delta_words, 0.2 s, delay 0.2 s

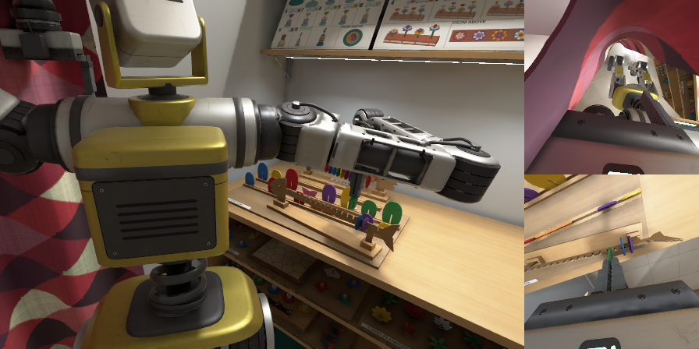R 279 346 719, 0 100 0, 70 0 -72, 3. L -394 87 554, 0 100 0, 98 0 22, 110. Base. Camera 520, 1 38 92, 100 -3 0

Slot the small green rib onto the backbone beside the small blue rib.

R right 7 down 11 near 7 ccw 1 tipright 1 close 3 L away 1 B500500500
